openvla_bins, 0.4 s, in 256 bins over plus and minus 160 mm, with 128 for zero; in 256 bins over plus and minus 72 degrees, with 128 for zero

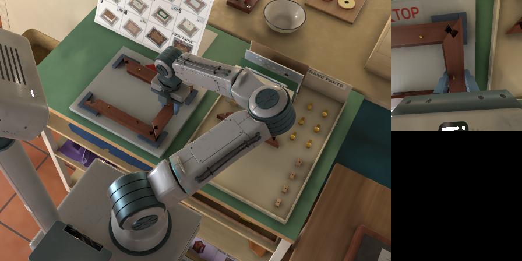R -80 -73 1513, -5 52 85, 86 45 -23, 35. Base. Camera 1319, 4 -52 -85

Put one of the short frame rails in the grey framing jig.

128 130 132 128 129 127 61 128 128 128
